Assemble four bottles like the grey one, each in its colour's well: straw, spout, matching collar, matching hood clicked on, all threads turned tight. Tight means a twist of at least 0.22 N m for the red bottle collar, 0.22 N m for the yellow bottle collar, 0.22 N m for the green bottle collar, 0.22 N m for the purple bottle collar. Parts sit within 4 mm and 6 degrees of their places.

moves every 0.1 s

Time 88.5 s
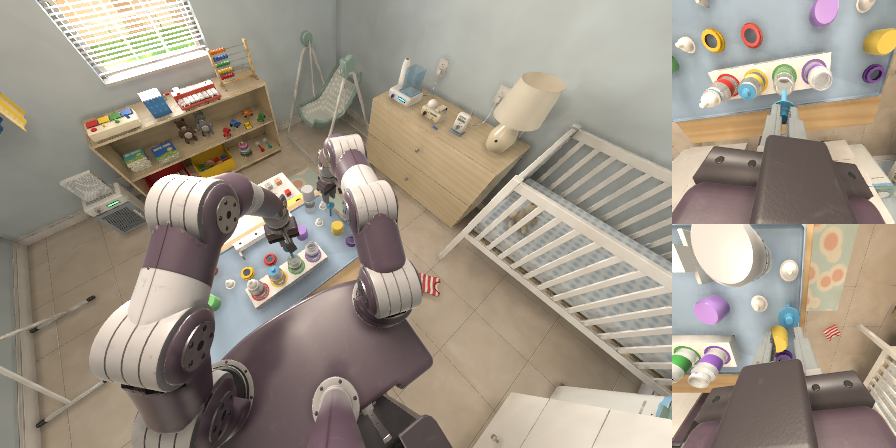C558 R494697405500600500566500575029e506592355 L459674335500600499595500532012e453562294

hold
hold
L500499499
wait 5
L499499498
R499498498
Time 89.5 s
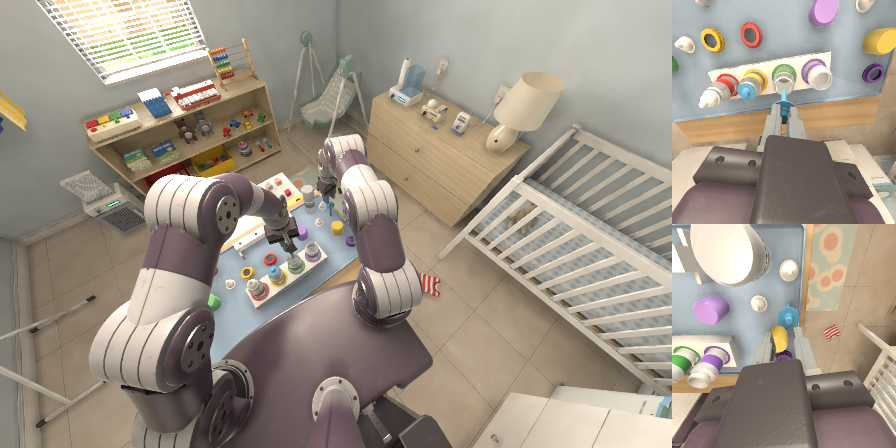C558 R494697405500600500566500575029e506592355 L459674335500600500595500532012e452561294

L499499498
hold
hold
R501506502 L499507499
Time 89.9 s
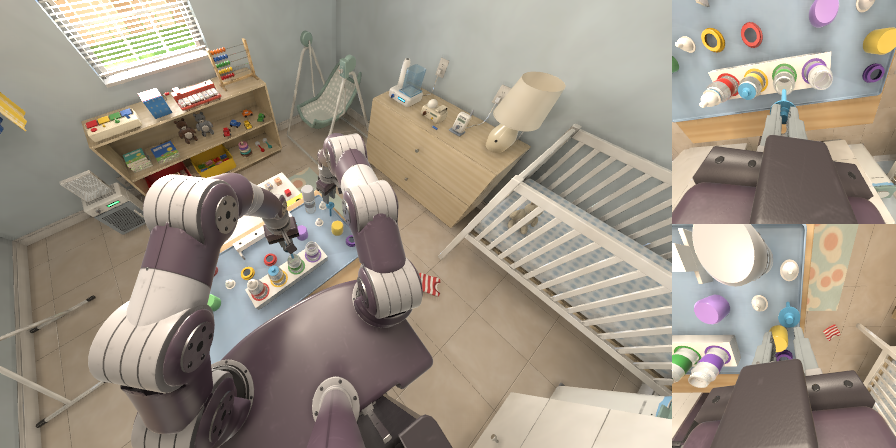C558 R494697405500600500566500575029e506591355 L459674335500600500595500532012e452561294

R501513504 L499516499
R501521505 L499527499
R501525506 L499533500
R501522503 L499535500
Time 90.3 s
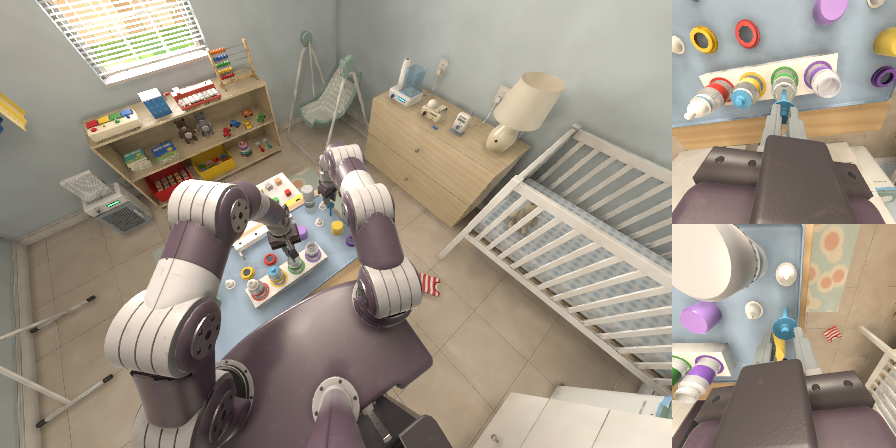C558 R495706407500600500566500575029e506600357 L459687335500600499595501532012e453569298

R500515501 L499534499
R500507499 L499528498
R500502498500500500481 L499520498
L499514499
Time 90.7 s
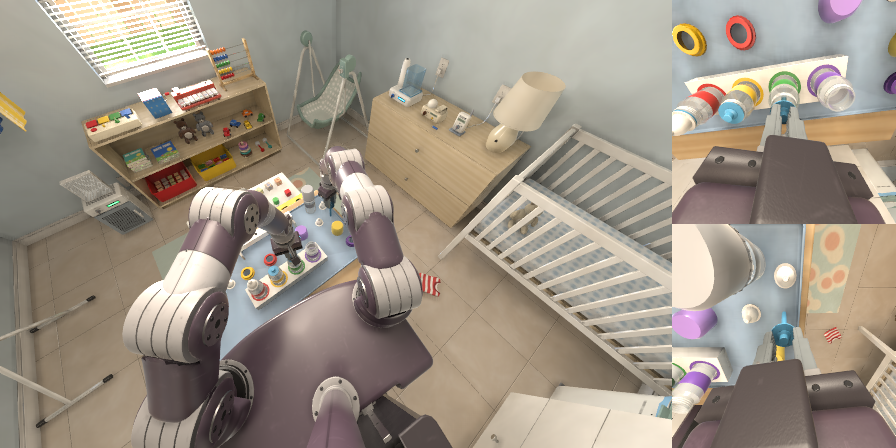C558 R495709407500600500566500575013e506604357 L459698335500600499595500532012e454578303

L500511499
L500506499
hold
R500499499500500500497
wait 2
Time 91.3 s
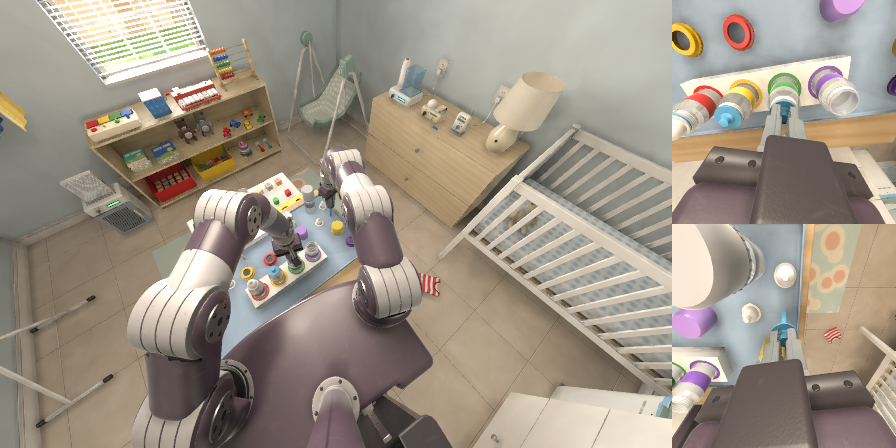C558 R495709407500600500566500575011e506604357 L459700335500600500595500532012e454580304

R499499499
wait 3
L499500499500500500514
hold
hold
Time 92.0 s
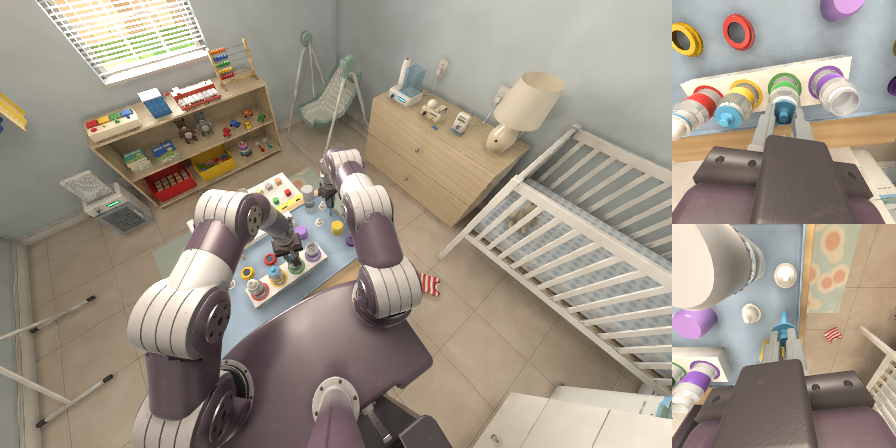C558 R495709407500600500566500575011e506604357 L459700335500600499595501532026e454581304

hold
L500495499501499500500
L498488499501497500500
R499496497 L494484500500491500500
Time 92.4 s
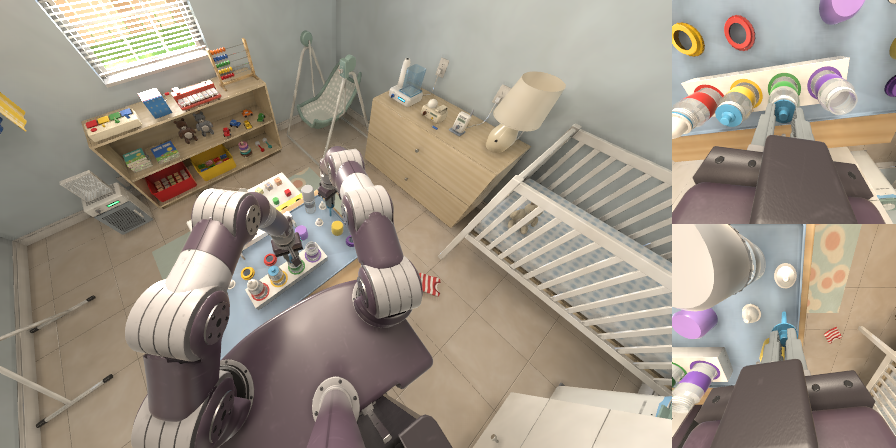C558 R495709407500600500566500575011e506604357 L459698335500600500594500534026e453579303

R498489493 L487484502500480499500
R495480485 L481488505500471499532
R492473474 L475494507500465500500
R489469465 L473499507500463500500
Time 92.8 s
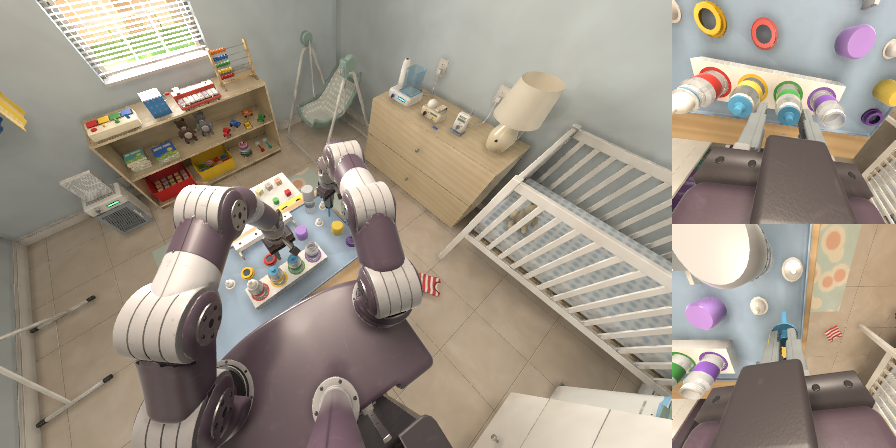C558 R493702401500600500566500575011e505594354 L451693337500600500575500566058e448576302

R487468459 L472503507500462500500
R486469455 L472506507500462500500
R486470454 L473509507501462500500
R485470454 L474512507501462500500
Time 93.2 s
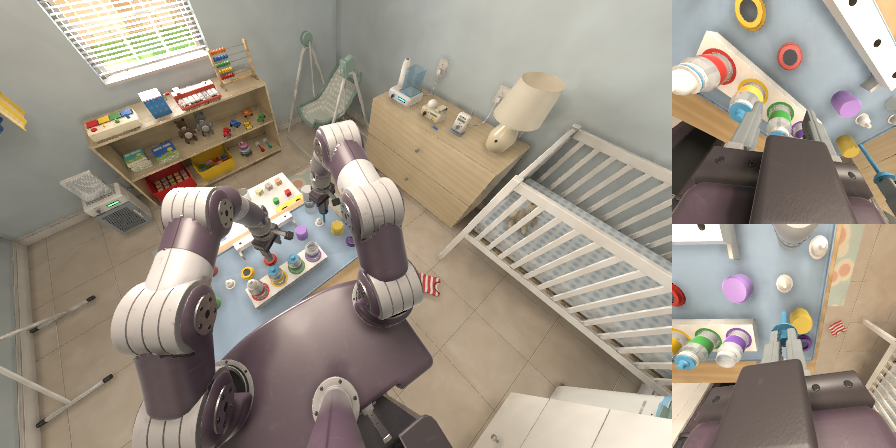C558 R487689385500600501566500575011e501575345 L440696341501600500528500596058e441579304

R485470454 L476515507500462500500
R485472454 L479518506500463500500
R485473453 L482521505501463501500
R485476453 L485524503501463501500
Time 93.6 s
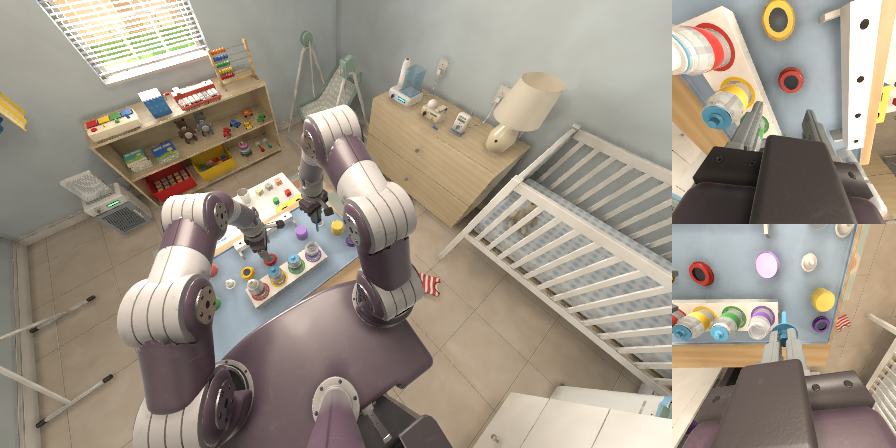C558 R481678366500600501566500575011e498561332 L431703344500600499474501597058e435587307

R486481456 L489527502501465500500
R488489464 L493528501501472500500
R492500476 L497526501501484500500
R496507487 L499521500
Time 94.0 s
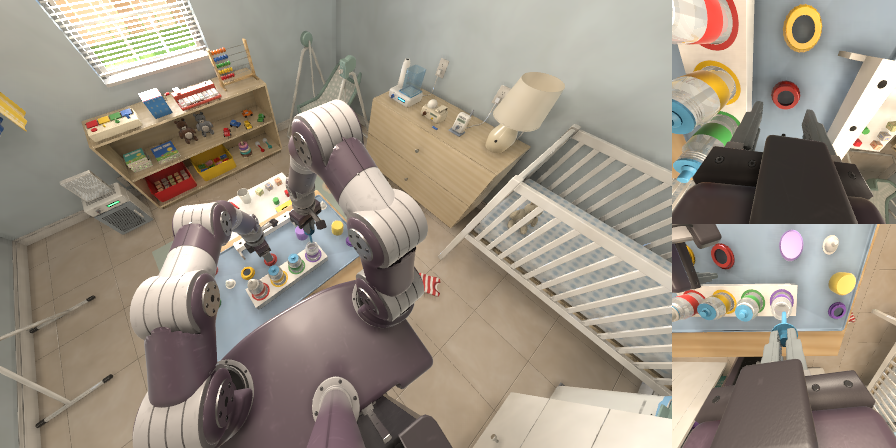C558 R477672353500600501566500575011e496555323 L428713345500600500439501579058e433598310

L499511500
R499501498
hold
hold
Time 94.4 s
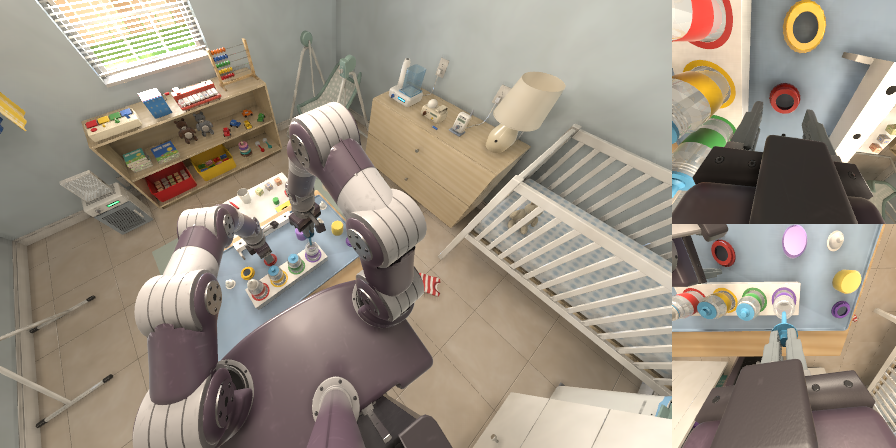C558 R476674350499600500566501575011e495556323 L428718345500600500438500578058e432600310

L500500499
hold
hold
hold
R499507499 L500506500
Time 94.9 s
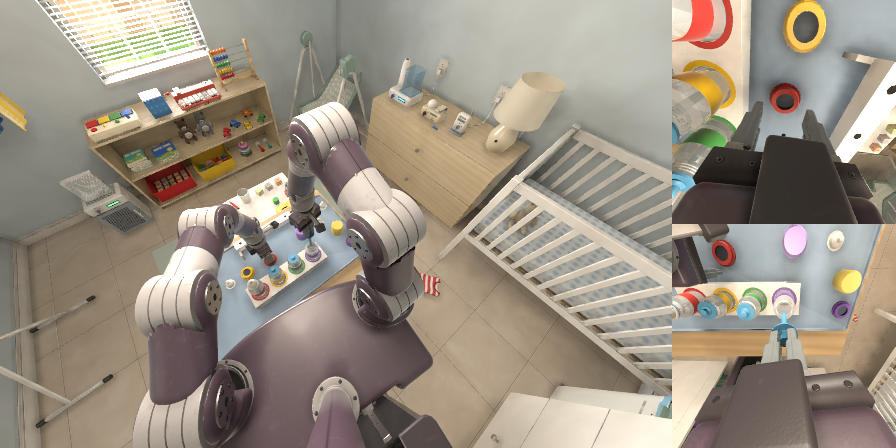C558 R476674350499600500566501575011e496556323 L428718345500600500438500578058e433601310

R499516499 L500514501
R499526500501500499500 L501522502
R500532500 L501525503
R500535500 L500523501
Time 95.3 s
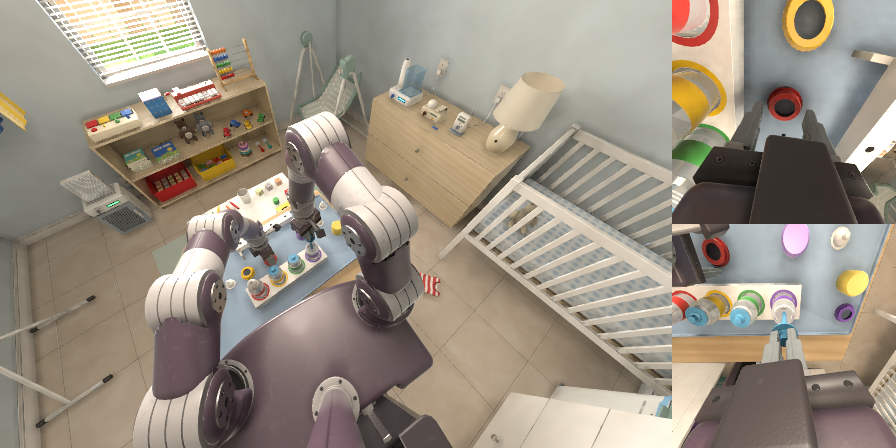C558 R476683351500600500566500575011e492563328 L429725346500600500438500578058e433609311

R500533499 L499516499
R499527499 L499508499
R499520499 L500502499500500500492
R499514499
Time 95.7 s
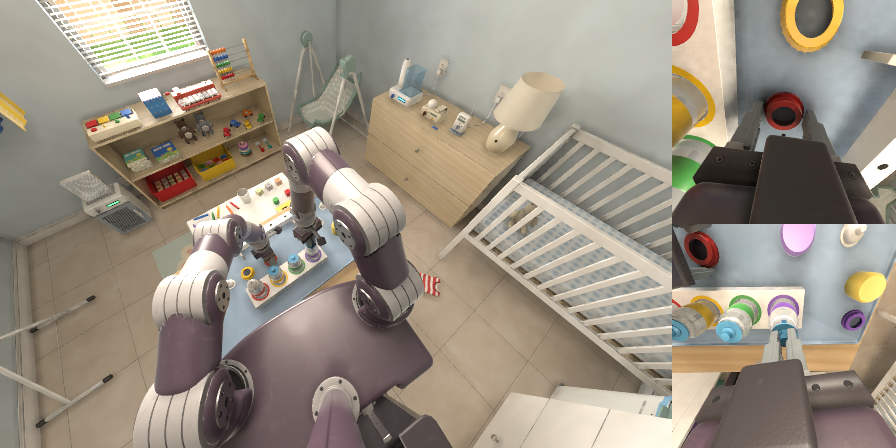C558 R476697351500600500566500575011e488573332 L429731346500600500438500578052e433614311

R500510499
R500506499
hold
hold
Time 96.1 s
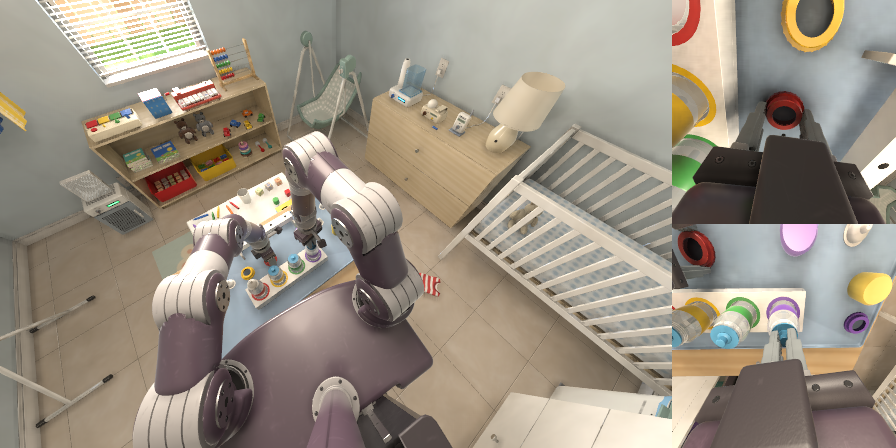C558 R476700351500600500566500575011e488575333 L429730346500600500438500578050e433614311

L499500499
L499502499
L499504499
hold
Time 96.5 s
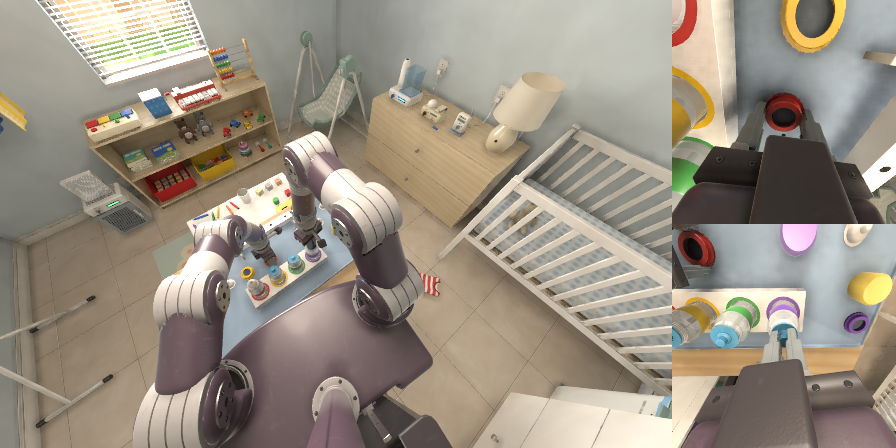C558 R476700351500600500566500575011e488575333 L428731346500600500438500578050e433614311

hold
hold
L500501499501500500460
L500501499501500500460
L500502499500500500460
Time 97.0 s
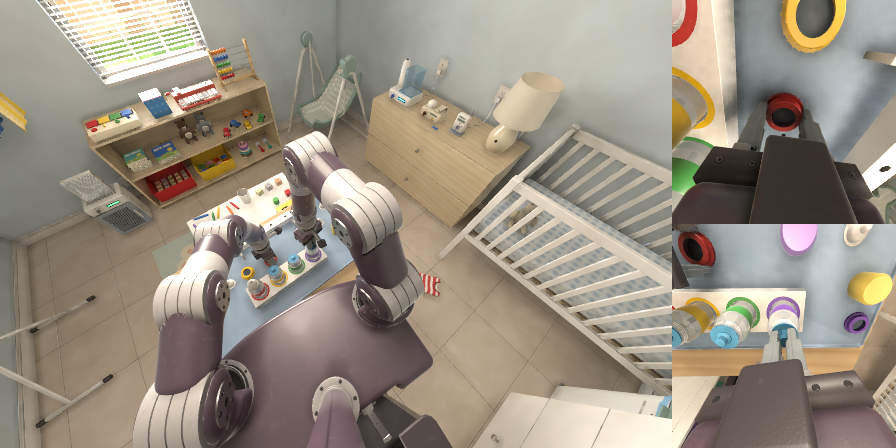C558 R476700351500600500566500575011e488575333 L429731346500600500438500578047e433614311

L499502499500500500490
L499502499500500501490
L499501499500500501490
hold
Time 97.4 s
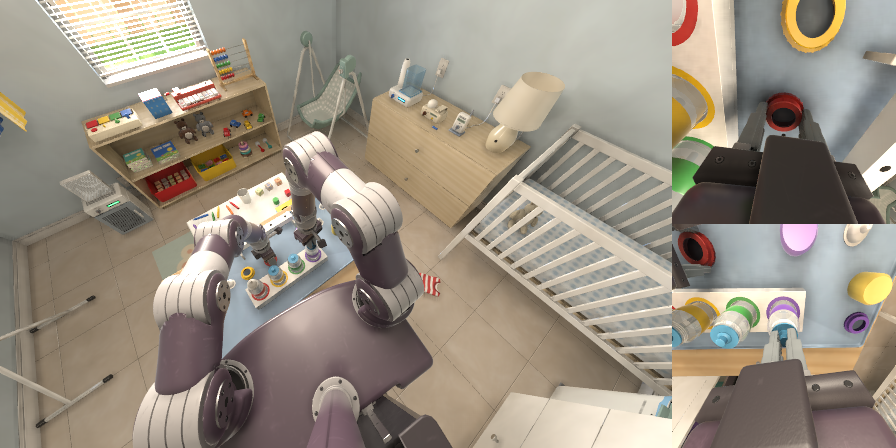C558 R476700351500600500566500575011e488575333 L428731346500600500438500578047e433614311

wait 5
R499500500
hold
hold
hold
R499500499500501500515 L500492499
L500481499500499500500
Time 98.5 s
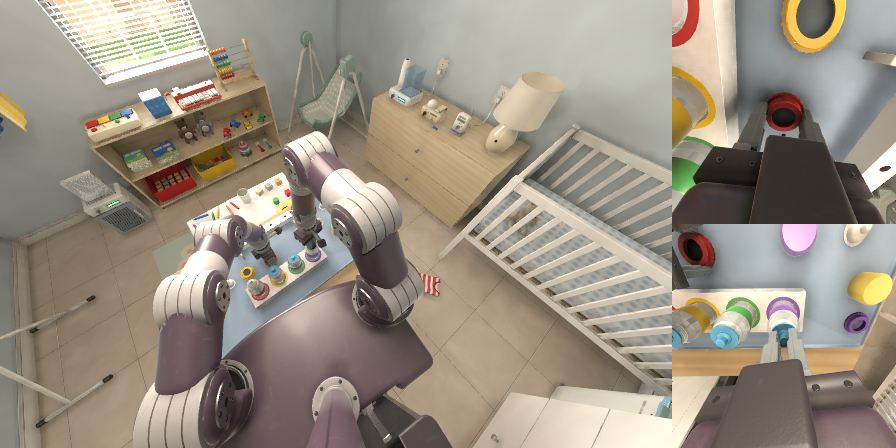C558 R476700351500600500566500575014e488575333 L428731346500600500438500578047e433613311

R499500499500500500500 L499467498500497500500
R499498499 L499458495500494500500
R499490500 L499452490500489500500
R500482502500501500500 L499450486500484499500
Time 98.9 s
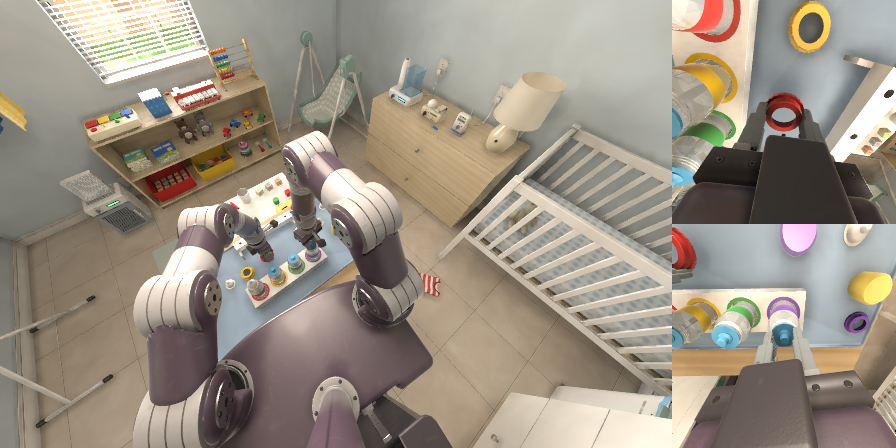C558 R476698351500600500566500575026e488574333 L428714344499600501431499573047e433597309

R501480510500506500500 L498451479499482499500
R502483520500513500500 L498454473499482500500
R503494534500518500500 L497459467499481500500
R504506543500522500500 L497465461499481499500
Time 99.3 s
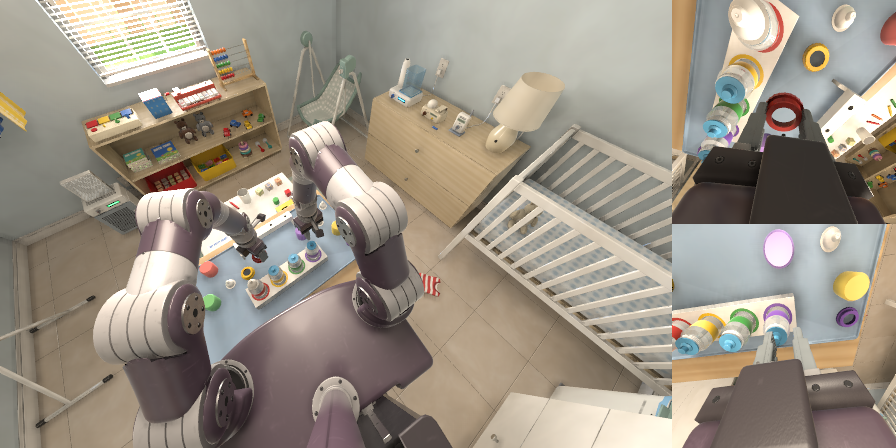C558 R477692358500600500575500566026e492571335 L428697336499600501416499555047e433576301

R505517546500524499500 L497470457499482499500
R504522546501525499500 L496475455499482500500
R504524545501525500500 L496482456498484500500
R504525544501524500500 L497490461498486499500
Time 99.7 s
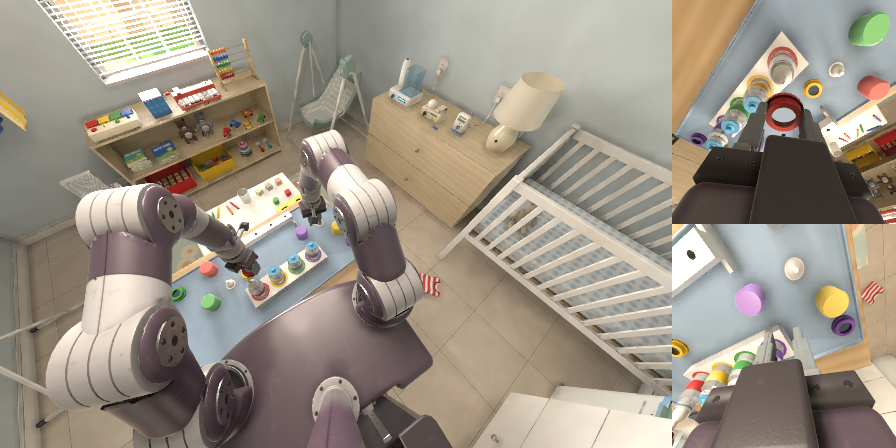C558 R479700379500600499595500532026e495584346 L426684317500600501404499529047e432562290

R504526542501523500500 L498501473499491499500
R504526539501522500500 L498509485500495500500
R503522529501517500500 L499509493
R501517518501511500500
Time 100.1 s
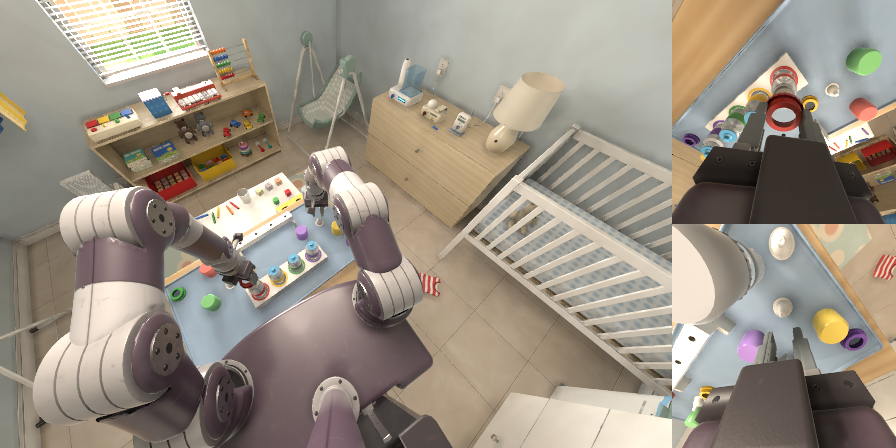C558 R481711395500600499600500502026e497600353 L426686309500600500402500520047e431562288

R500510508502505500500
hold
hold
R499499499500500500500
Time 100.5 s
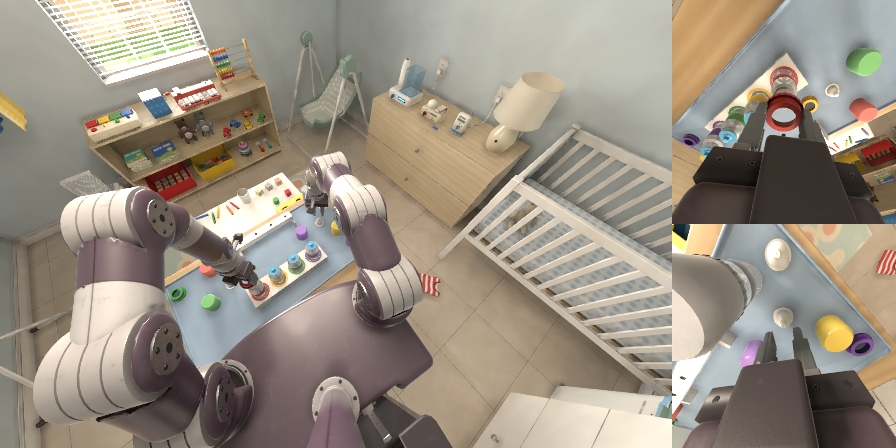C558 R482713397500600500600500497026e497604354 L426686309500600500402500520047e430562289

hold
hold
hold
hold
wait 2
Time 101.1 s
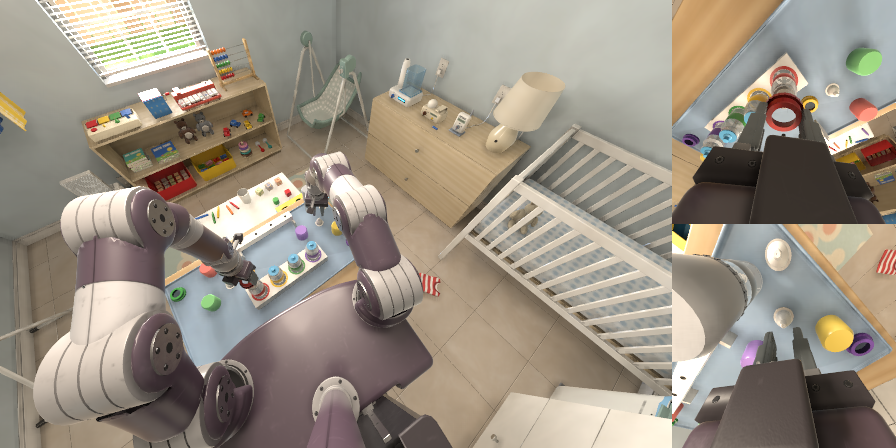C558 R481714397500600500600500497026e497604354 L426686309500600500402500520047e430562289

R500499498
hold
hold
hold
R499506499 L500510499
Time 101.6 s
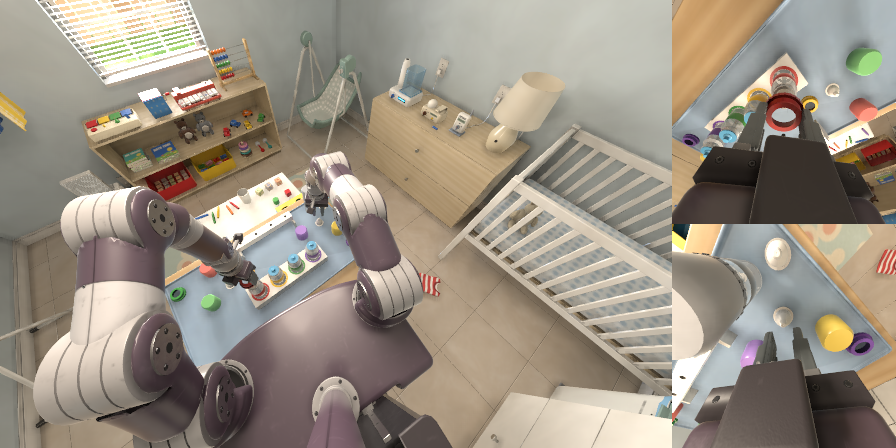C558 R481713397500600500600500497026e497603353 L426686309500600500402500520047e431562289

R499514499 L500520499
R499521499 L499523500
R500524500 L499521500500500500500
R500522499 L500517499
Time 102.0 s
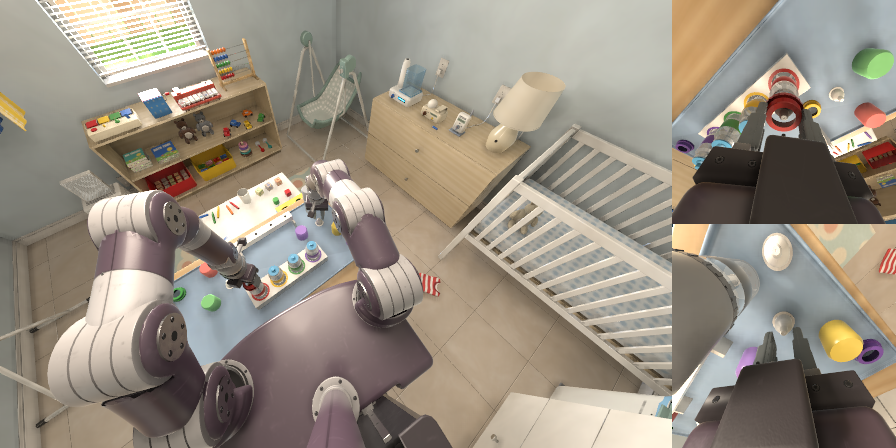C558 R481722397500600500600500497026e497611354 L426695309500600500402500520047e429570293

R499516499 L500513499
R499507499 L499511498
L499510498
hold
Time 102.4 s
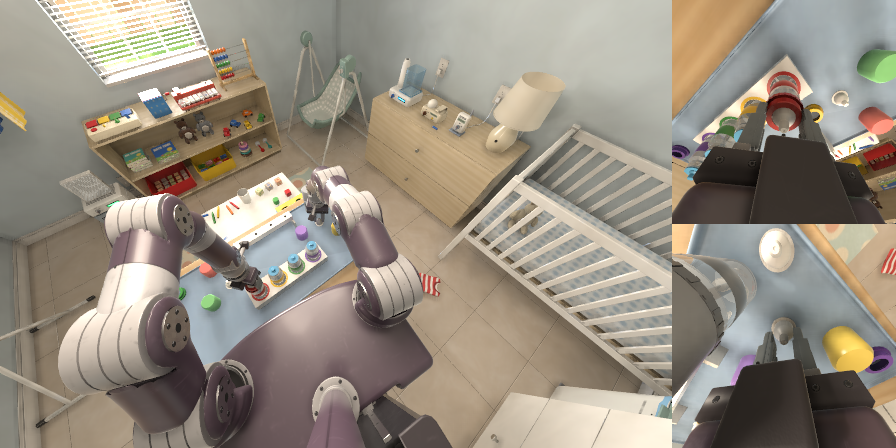C558 R481726397500600500600500497026e497616354 L426700309500600500402500520047e429574295

L500503498
R499500499500500500483 L500503498
hold
hold
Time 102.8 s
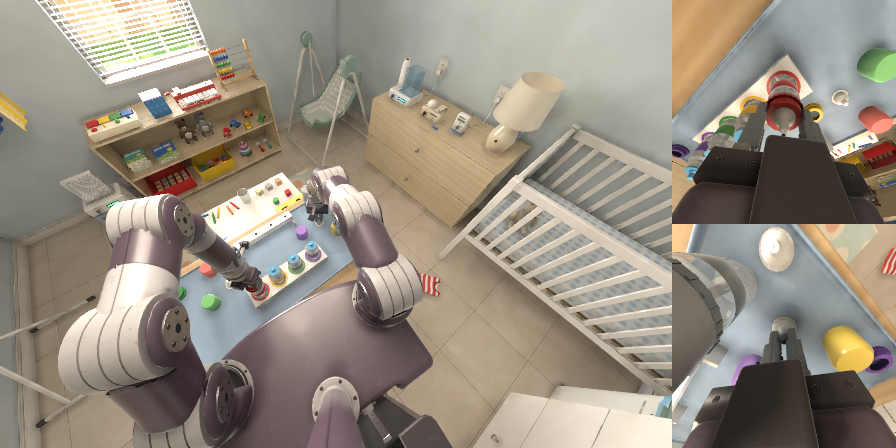C558 R481726397500600500600500497012e497616354 L426700310499600501402499520047e429574296

hold
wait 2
L500501498
L500499498
L499498500
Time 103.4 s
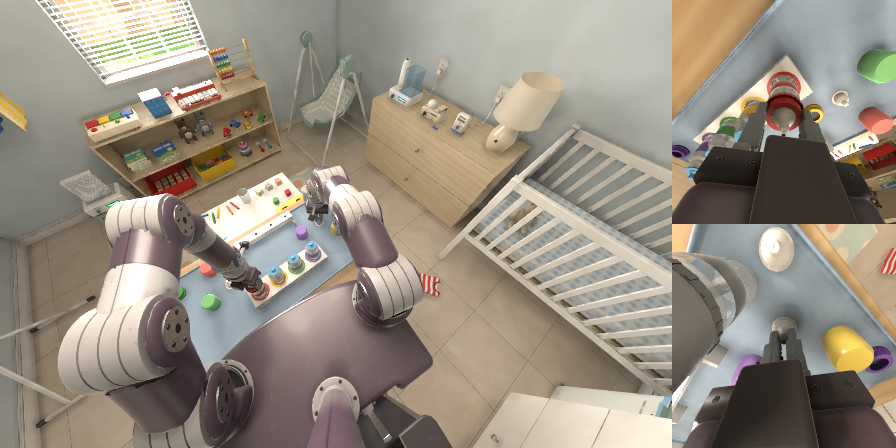C558 R481726397500600500600500497012e497616354 L426699309500600500402500520047e429574295

hold
L499501500
L499503499
L500503499
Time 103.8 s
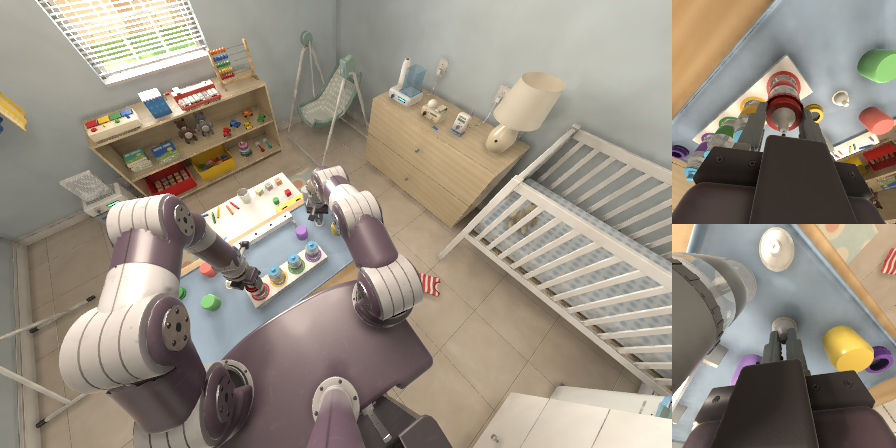C558 R481726397500600500600500497012e497616354 L426700309500600500402500520047e429574296

L500502499
hold
hold
hold
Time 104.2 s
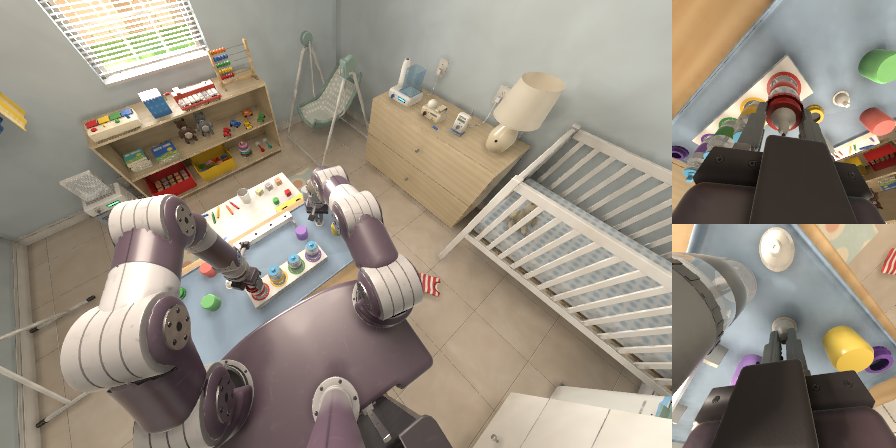C558 R481726397500600500600500497012e497616354 L426701309500600500402500520047e429575296

R499492492 L499503500500523500500
R498483484 L499506500500546500500
R497472475 L499506499501556500500
R496465467 L498506499501557500500e499505501
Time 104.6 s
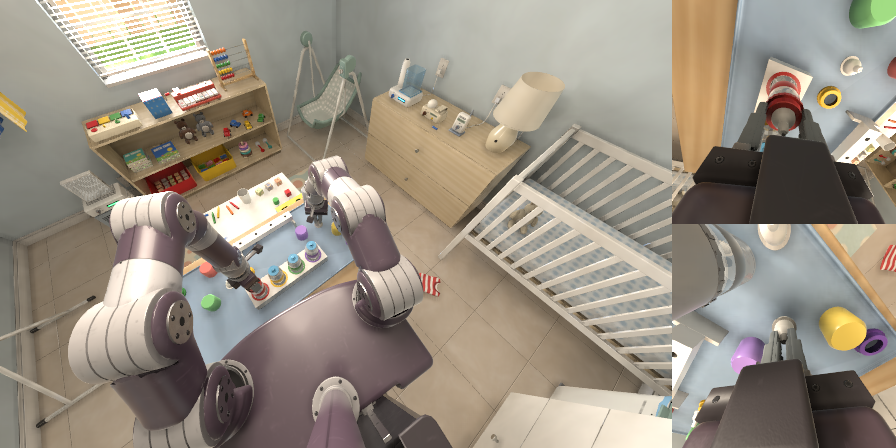C558 R480718389500600500600500497012e496606352 L426701310500600499432500574047e428575298

R495460462e497470493 L498506499500557500500e500506500
R495458460e499476486 L498506499501557500500e500505500
R495457458500500499500e501477481 L498506499501557500500e499505501
R495457458e501476479 L498506500500557500500e499505501
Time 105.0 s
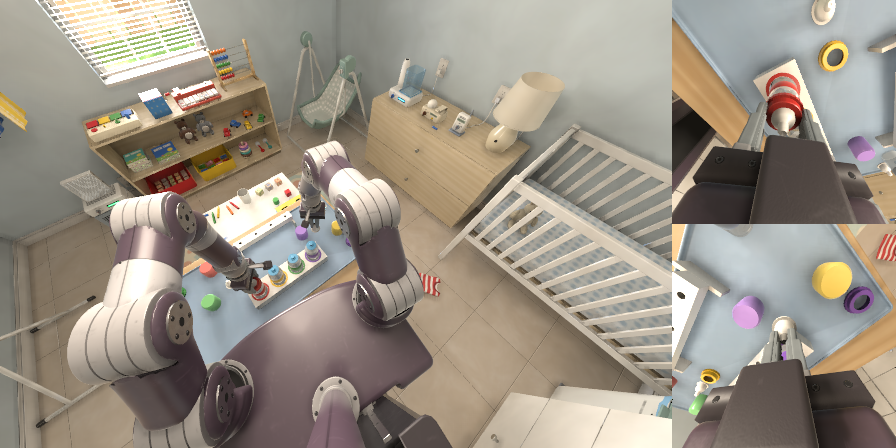C558 R479703376500600500600500497012e495587342 L426701310500600500498500600047e428575298

R495457457 L498506500500558500500
R495459457 L498506500501558500500
R495466460 L498506500501558500500e499505503
R495474466 L498506501500557500500e500506499
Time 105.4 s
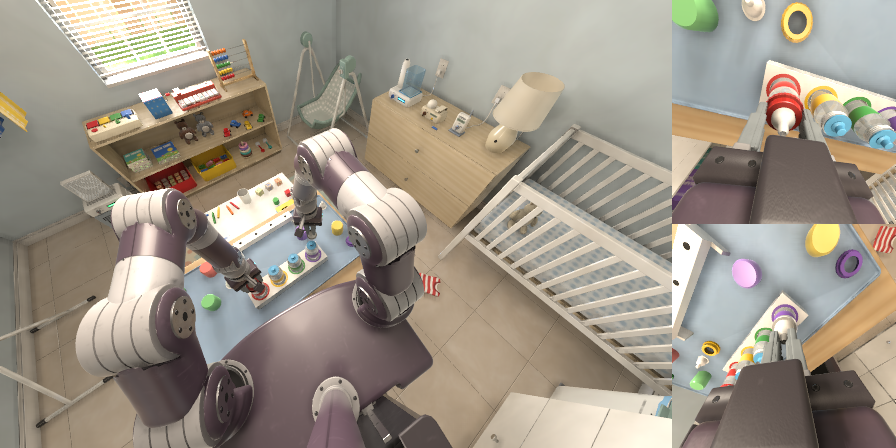C558 R477687359500600501600500497012e496569328 L426701310500600500573500569047e428575300

R496488476 L498506501499558500500
R497501486 L498506501500558500500
R498505494 L498506501499557500500
R498502498 L498506502499557501500
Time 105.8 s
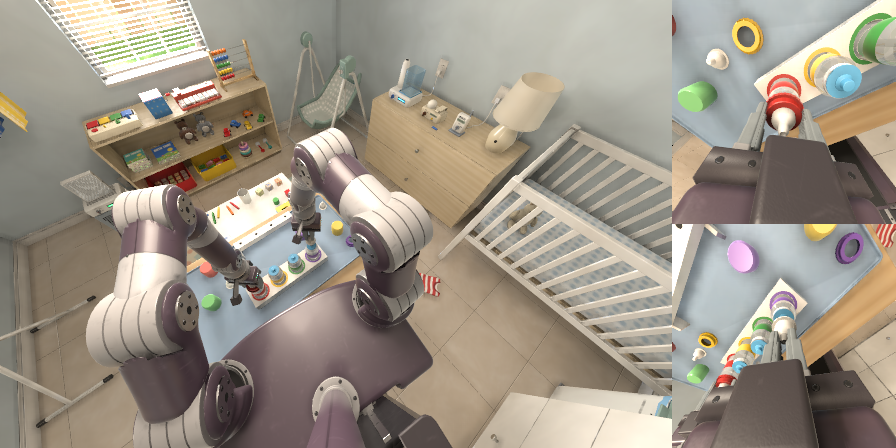C558 R476685351500600500600500497012e495566324 L426701310500600500600500493047e427575302

L498506501500557501500
L498506501500558501500
L498506502499558501500
L498506502499557501500
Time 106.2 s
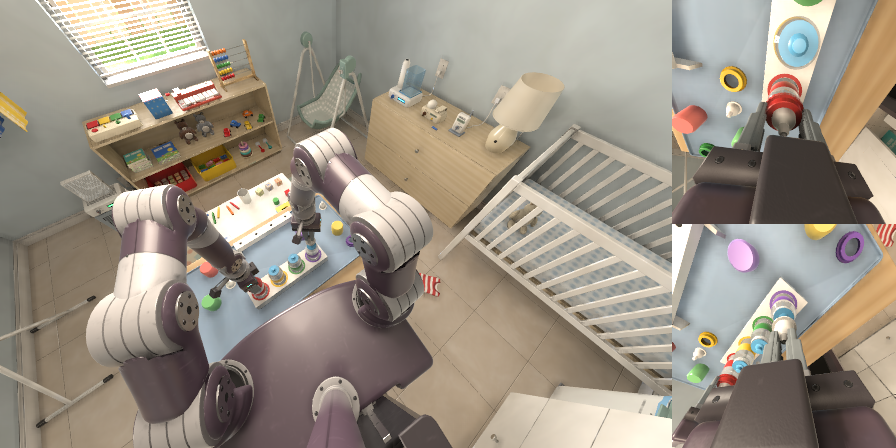C558 R476685351500600500600500497012e495566324 L426702310500600500554500416047e427575302

L498506502500558501500
L499506501500558501500
L499506501500558501500
L498506501500557501500
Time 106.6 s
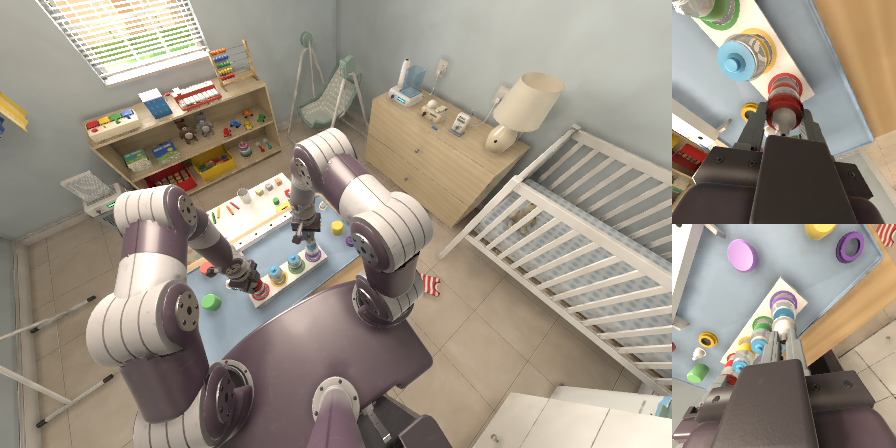C558 R476685351500600500600500497012e495566324 L426702310500600500474500404047e427575302

L498506501500557500500
L499506501500553500500
L499506500500534501500
L499506500500514500500
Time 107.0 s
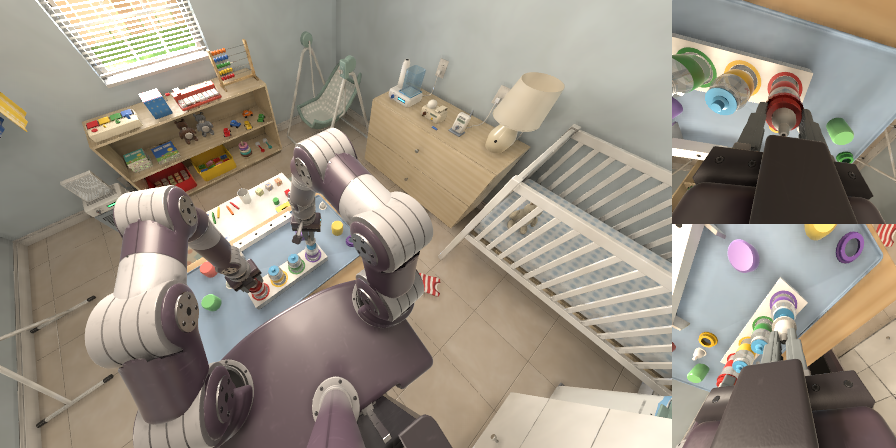C558 R476685351500600500600500497012e495566324 L426702310500600500425500434047e427575302

L498506500500503500500
hold
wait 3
R498501501
R497501501
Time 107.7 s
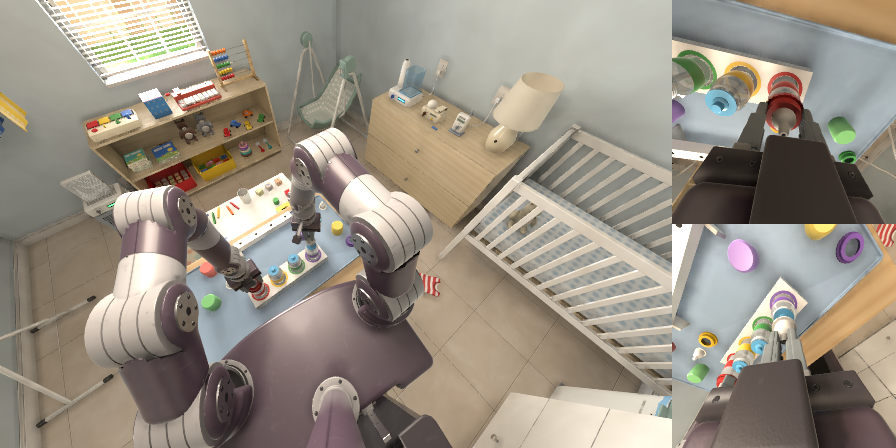C558 R476685351500600500600500497012e495567324 L426702310500600500423500436047e427575302

hold
hold
hold
R498507499 L499503500
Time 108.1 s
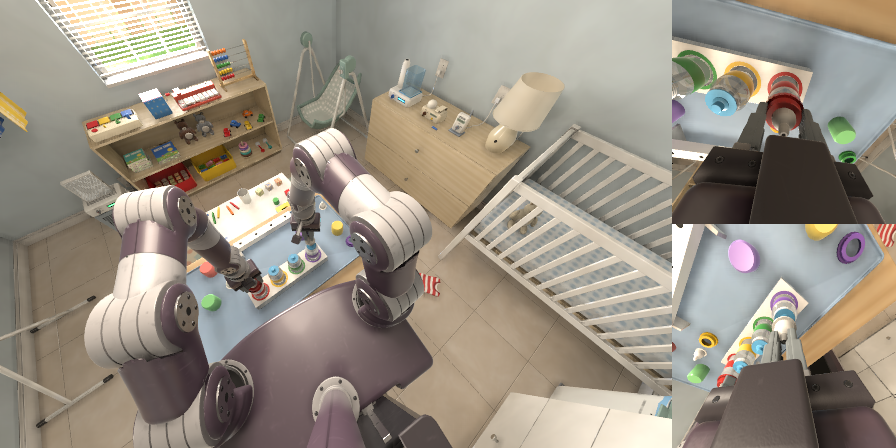C558 R475685351500600500600500497012e495567324 L426702310500600500423500436047e427575302

R498514499 L499501500500500500514
R498516499
R499515499
R499513499 L499500500
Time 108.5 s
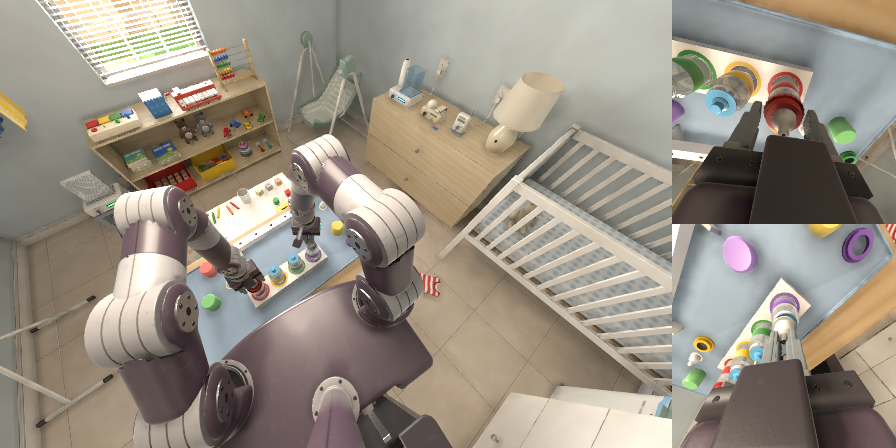C558 R475692351500600500600500497012e493571325 L426702310500600500423500436061e428576301

R499510499 L499499499500496500500
R499506499 L499499499500477500500
R500503499 L499498499500456500500
L499498499500445499500
